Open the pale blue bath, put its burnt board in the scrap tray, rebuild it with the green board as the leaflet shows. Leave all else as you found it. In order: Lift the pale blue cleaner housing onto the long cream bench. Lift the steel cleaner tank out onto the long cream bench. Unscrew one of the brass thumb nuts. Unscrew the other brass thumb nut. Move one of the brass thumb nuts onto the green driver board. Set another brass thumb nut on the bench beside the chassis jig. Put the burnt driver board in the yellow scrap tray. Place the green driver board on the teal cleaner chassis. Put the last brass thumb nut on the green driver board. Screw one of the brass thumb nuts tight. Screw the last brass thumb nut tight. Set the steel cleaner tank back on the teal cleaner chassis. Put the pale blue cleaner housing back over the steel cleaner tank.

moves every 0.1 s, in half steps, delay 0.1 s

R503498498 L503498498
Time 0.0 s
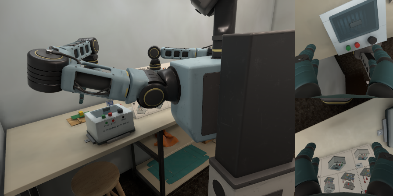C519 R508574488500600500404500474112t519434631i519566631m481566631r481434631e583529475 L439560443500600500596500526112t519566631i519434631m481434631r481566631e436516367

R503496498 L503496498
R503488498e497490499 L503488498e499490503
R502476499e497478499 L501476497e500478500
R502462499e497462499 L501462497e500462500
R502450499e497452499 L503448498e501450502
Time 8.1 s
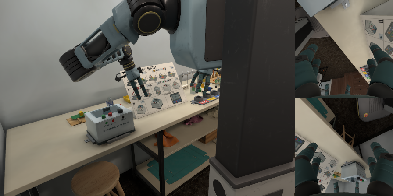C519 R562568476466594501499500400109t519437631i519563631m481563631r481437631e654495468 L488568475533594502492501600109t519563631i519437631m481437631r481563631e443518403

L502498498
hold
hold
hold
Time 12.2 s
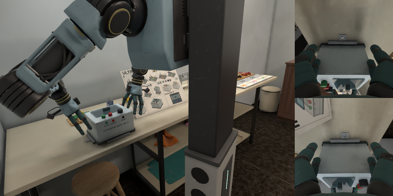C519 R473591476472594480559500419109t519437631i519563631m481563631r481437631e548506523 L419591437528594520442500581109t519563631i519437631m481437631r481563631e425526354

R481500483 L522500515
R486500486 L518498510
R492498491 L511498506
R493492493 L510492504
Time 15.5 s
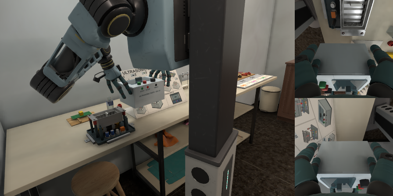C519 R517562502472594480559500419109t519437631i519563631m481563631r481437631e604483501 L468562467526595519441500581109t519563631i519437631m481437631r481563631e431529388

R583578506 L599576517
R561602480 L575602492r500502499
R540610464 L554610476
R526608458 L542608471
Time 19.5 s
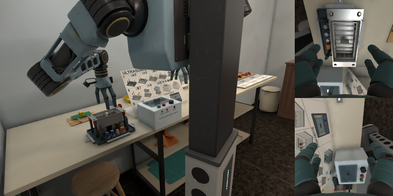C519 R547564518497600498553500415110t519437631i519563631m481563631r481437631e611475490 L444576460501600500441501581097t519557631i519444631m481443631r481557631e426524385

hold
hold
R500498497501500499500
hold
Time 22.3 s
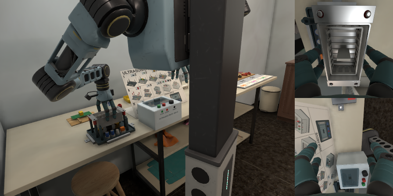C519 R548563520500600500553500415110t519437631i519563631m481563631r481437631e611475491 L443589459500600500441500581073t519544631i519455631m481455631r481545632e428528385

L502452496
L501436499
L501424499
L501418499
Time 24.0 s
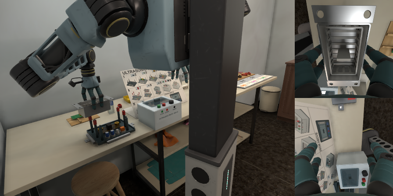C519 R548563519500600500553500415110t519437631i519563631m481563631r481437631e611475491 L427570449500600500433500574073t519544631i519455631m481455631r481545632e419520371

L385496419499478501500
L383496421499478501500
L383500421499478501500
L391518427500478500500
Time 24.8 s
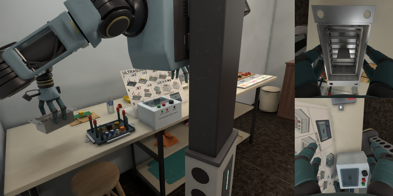C519 R548563519500600500553500415110t519437631i519563631m481563631r481437631e611475491 L394576427501600500418501557073t519544631i519455631m481455631r481545632e417515355

L499608496
L503588497
L504566499
L504546499
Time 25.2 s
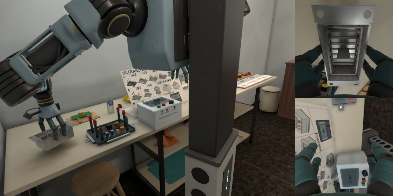C519 R548563520500600500553500415110t519437631i519563631m481563631r481437631e611475491 L392595426500600500417500556073t519544631i519455631m481455631r481545632e420521357

L504530499
L501516499
hold
hold
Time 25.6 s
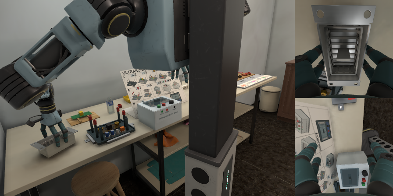C519 R548563519500600500553500415110t519437631i519563631m481563631r481437631e611475491 L392600426500600500417500556073t519544631i519455631m481455631r481545632e421523358

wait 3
L503500500
hold
L503500500
hold
hold
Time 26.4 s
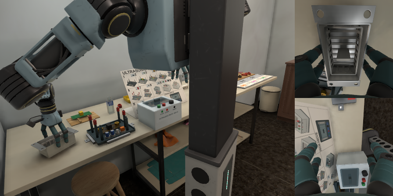C519 R548563519500600500553500415110t519437631i519563631m481563631r481437631e611475491 L393601426500600500417500556073t519544631i519455631m481455631r481545632e421523359

Lt500488500i500519499m500518499r500483499
Lt499500500i500501500m500501500r500501500
Lt500502500i500498500m500498500r500502500
Lt500504500i500496500m500496500r500504500
Lt500511500i500490500m500490500r500510500
Lt500513500i500488500m500488500r500513500
Lt500508500i500492500m500492500r500508500
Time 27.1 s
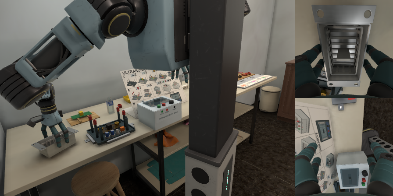C519 R548563519500600500553500415110t519437631i519563631m481563631r481437631e611475491 L393601426500600500417500556088t518552631i519448631m481448631r481551632e421523359

Li500497500m500497500
L501486499t500499500
L501462499
L502438496500490500500
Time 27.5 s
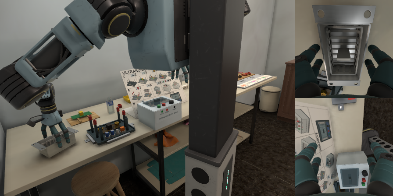C519 R548563519500600500553500415110t519437631i519563631m481563631r481437631e611475491 L393599426500600500417500556098t518557631i519443631m481443631r481557632e421522358

L506426492500472500500
L509430489500448500500
L512444486500424500500
L513456485501408499500
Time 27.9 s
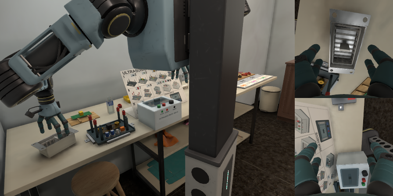C519 R548563519500600500553500415110t519437631i519563631m481563631r481437631e611475491 L394588425499600500406499535098t518557631i519443631m481443631r481557632e420520354

L515462483500400497500
L515464483500398497500
L517466483499396499500
L516466482500396500500
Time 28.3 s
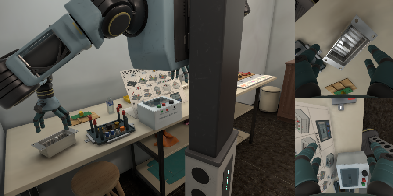C519 R548563519500600500553500415110t519437631i519563631m481563631r481437631e611475491 L396583423500600500401500487098t518557631i519443631m481443631r481557632e420520351

L516466482500396500500
L516466482500396500500
L516468482500396497500
L516468482501396499500
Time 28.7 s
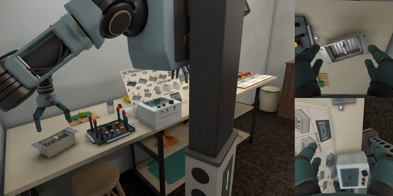C519 R548563519500600500553500415110t519437631i519563631m481563631r481437631e611475491 L398577420500600500424500434098t518557631i519443631m481443631r481557632e421520348

L516468482501396499500
L516466482500396500500
L516466482499396499500
L516466482499396499500
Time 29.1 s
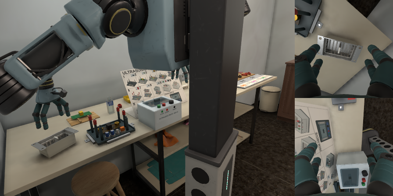C519 R548563519500600500553500415110t519437631i519563631m481563631r481437631e611475491 L401572418500600500473500404098t518557631i519443631m481443631r481557632e423520345

L517466483500396500500
L517466483500396500500
L516466482500396500500e507500487
L513472485500414500500e504498490
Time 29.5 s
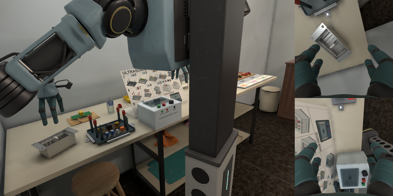C519 R548563519500600500553500415110t519437631i519563631m481563631r481437631e611475491 L403566415500600500530500405098t518557631i519443631m481443631r481557632e424521343

L509482489500444500500
hold
hold
hold
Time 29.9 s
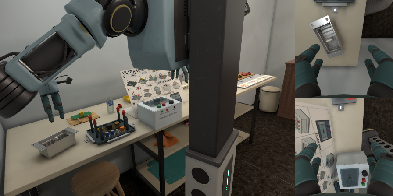C519 R548563519500600500553500415110t519437631i519563631m481563631r481437631e611475491 L404564414500600500559500419098t518557631i519443631m481443631r481557632e425521341

hold
hold
Rt500515506i500494503m500494503r500506503
Rt500542509i500476508m500477508r500523508
Rt500567502i500461509m500462509r500538509
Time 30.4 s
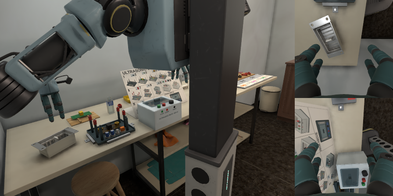C519 R548563519500600500553500415091t519451637i519558634m481557634r481443634e611475491 L405564414500600500559500419098t518557631i519443631m481443631r481557632e425521341

Rt500580485i500453506m500454506r500546506
Rt500563477i500467502m500468503r500531503
Rt500535482i500483500m500482500
Rm500492499r500508499
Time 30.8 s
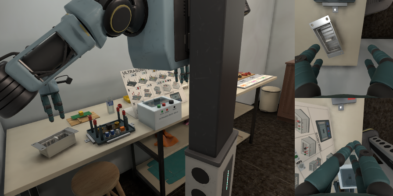C519 R548563519500600500553500415000t519519629i519529641m481517641r481482641e611475491 L404564414500600500559500419098t518557631i519443631m481443631r481557632e425521341

Rt498508493i500483498m500494497r500506497
Rt492499498i500480490m500495490r500505490
Rt487488501i500482476m500495476r500505476
Rt486484501i500487467m500500469r500500469
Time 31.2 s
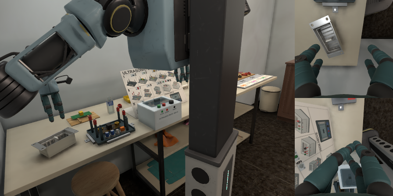C519 R548563519500600500553500415000t515516630i519525639m481510636r481489636e611475491 L405564414500600500559500419098t518557631i519443631m481443631r481557632e425521341

Rt491486501i500492471m500504475r500497475
Rt496492500i500497483
Rt497496500i500500492
Rt498499500i500500496m500502497r500498497
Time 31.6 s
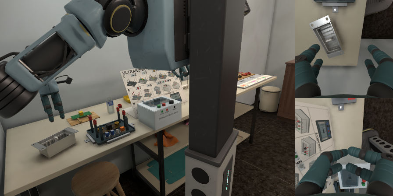C519 R548563519500600500553500415000t503502631i519514610m481512609r481489609e611475491 L404564414500600500559500419098t518557631i519443631m481443631r481557632e425521341

Rt505493502i500493504m500501497r500499497
Rt515486501i500493504
Rt515486500i500493504
Rt511485499i500495504
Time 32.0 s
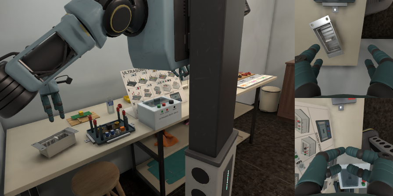C519 R548563519500600500553500415000t511493632i519509612m481513606r481487606e611475491 L404564414500600500559500419098t518557631i519443631m481443631r481557632e425521341

Rt504487499i500498505
Ri500500505
Ri500503506
Ri500504506
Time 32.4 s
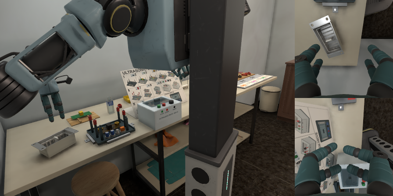C519 R548563519500600500553500415013t518478631i519507617m481513606r481487606e611475491 L404564414500600500559500419098t518557631i519443631m481443631r481557632e425521341

Ri500505506
Ri500505506
Ri500506505
Ri500506505
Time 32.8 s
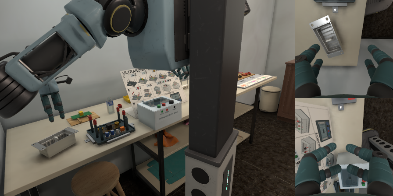C519 R548563519500600500553500415019t518477631i519512624m481513606r481487606e611475491 L404564414500600500559500419098t518557631i519443631m481443631r481557632e425521341

Ri500506505
Ri500506505
Ri500506504
Rt500517499i500489501
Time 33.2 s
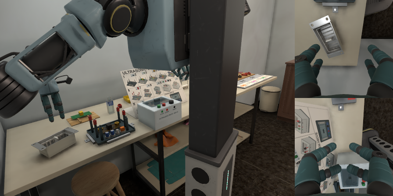C519 R548563519500600500553500415026t518477631i519519629m481513606r481487606e611475491 L404564414500600500559500419098t518557631i519443631m481443631r481557632e425521341

hold
Ri500486499
Ri500491498
Ri500495499
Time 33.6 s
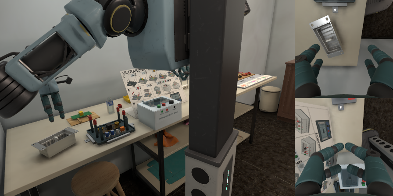C519 R548563519500600500553500415000t518493630i519508630m481513606r481487606e611475491 L405564414500600500559500419098t518557631i519443631m481443631r481557632e425521341

hold
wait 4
R472504482
R441508465501498499500
R409512445
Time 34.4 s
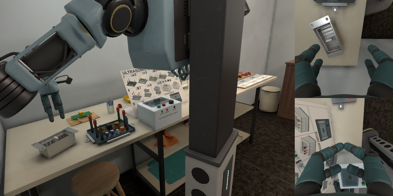C519 R545564517500600500553500415000t518493631i519507630m481513606r481487606e609476494 L405564414500600500559500419098t518557631i519443631m481443631r481557632e425521341

R393514437503498497500 L500500500
R384514431
R382514428501498499500
R382514428501498499500
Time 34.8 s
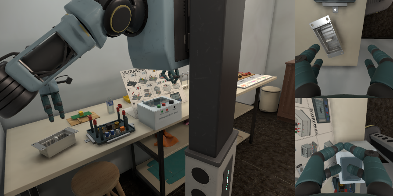C519 R527566507502600501554500416000t518493631i519507630m481513606r481487606e597483509 L404564414500600500559500419098t518557631i519443631m481443631r481557632e425521342

R382514428501496499500
R381514428501498499500e351558570
R380514426501498499500
R380514426501498499500
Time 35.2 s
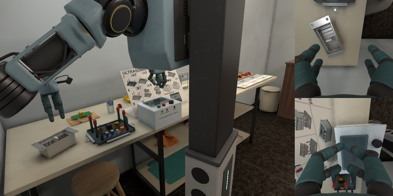C519 R507569496504600502555500416000t518493631i519507630m481513606r481487606e574493522 L405564414500600500559500419098t518557631i519443631m481443631r481557632e425521341

R381514428501496499500
R381514428501496499500
R383514426
R382514425503498500500
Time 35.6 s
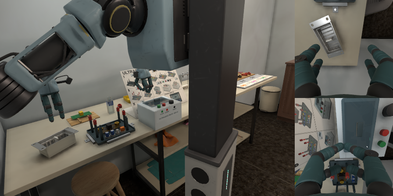C519 R490571487506600503556499417000t518493631i519507630m481513606r481487606e554499524 L404564414500600500559500419098t518557631i519443631m481443631r481557632e425521341

R382514428503498500500
R381514428503498500500
R382514428501498499500
R381516428e374516429
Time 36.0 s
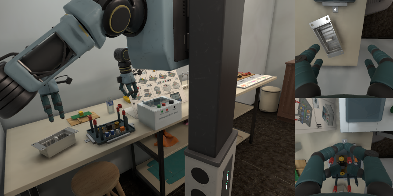C519 R471574475507600505557500418000t518493631i519507630m481513606r481487606e530506519 L404564414500600500559500419098t518557631i519443631m481443631r481557632e425521341

R383518429501496499500
R386526432
R397540438
R426572454501498501500
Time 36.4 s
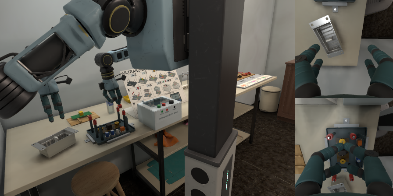C519 R452577464509599506558499418000t518493631i519507630m481513606r481487606e510508507 L404564414500600500559500419098t518557631i519443631m481443631r481557632e425521341

R457598475
R483606491
R497594500
R503564503
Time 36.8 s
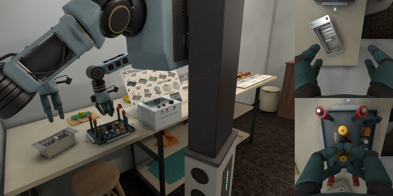C519 R444592459510599506558499419000t518493631i519507630m481513606r481487606e502514494 L404564414500600500559500419098t518557631i519443631m481443631r481557632e425521341

hold
hold
hold
hold
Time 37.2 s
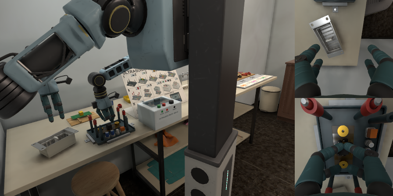C519 R444598459509599506559500419000t518493631i519507630m481513606r481487606e502517491 L404564414500600500559500419098t518557631i519443631m481443631r481557632e425521341

hold
hold
hold
R506500503
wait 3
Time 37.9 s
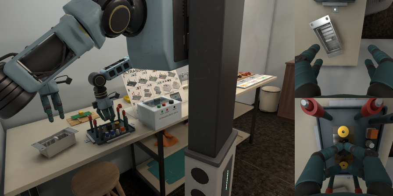C519 R444598460509599506559500419000t518493631i519507630m481513606r481487606e502517492 L404564414500600500559500419098t518557631i519443631m481443631r481557632e425521341

hold
R495522538
R491544563
R506542538
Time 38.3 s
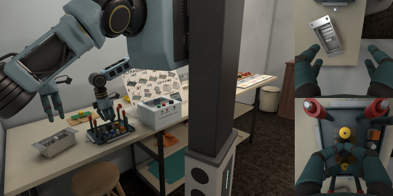C519 R444600462509599506559500419000t518493631i519507630m481513606r481487606e502518492 L404564414500600500559500419098t518557631i519443631m481443631r481557632e425521341

R529526487
R551508443i500498499e513508507
R558498428i500499500
R525474454i500508503
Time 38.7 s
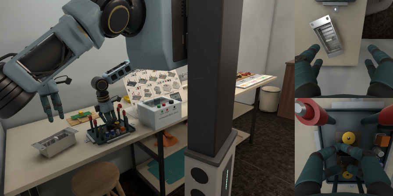C519 R447604460509599507559500419000t518488632i519500627m481513606r481487606e504520492 L403564414500600500559500419098t518557631i519443631m481443631r481557632e425521341

R479458501t501508497i500511505
R456480553t502509496i500504502 L507496502500500500500
R461518578t501504498i500499500 L500500503
R495534544t500501500
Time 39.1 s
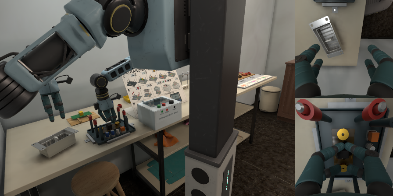C519 R444600462509599506559500419000t519495630i519509631m481513606r481487606e503518492 L405563414500600500559500419098t518557631i519443631m481443631r481557632e425521341

R527524488
R552508442
R560498426t500502499i500499499
R527476455t500505498i500506502
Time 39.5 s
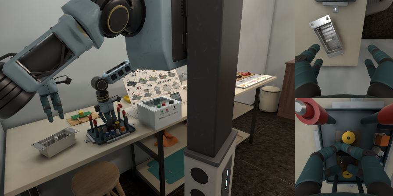C519 R446604461508599506559500419000t519489632i519500627m481513606r481487606e504520492 L404564414500600500559500419098t518557631i519443631m481443631r481557632e425521341

R477458502t500507497i500506502e480478494
R453478555t500506497i500501501e479478492
R461518578t500503499i500499500
R496534542
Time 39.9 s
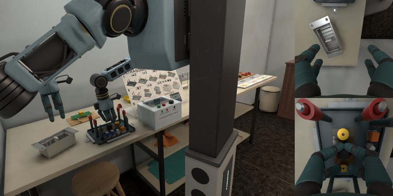C519 R443601464509599506558500419000t518494630i519507630m481513606r481487606e503518491 L405564414500600500559500419098t518557631i519443631m481443631r481557632e425521341

R530524488t500501500
R554508443
R560498429i500500501
R525476457i500508504
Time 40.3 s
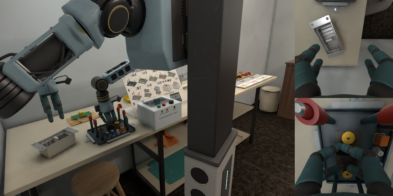C519 R447604460508599507559500419000t518489632i519501627m481513606r481487606e504520492 L404564414500600500559500419098t518557631i519443631m481443631r481557632e425521341

R479458501t500508497i500509504
R453478553t501508497i500503501
R461518575t501503498i500499500
R493534542t500501499i500496499
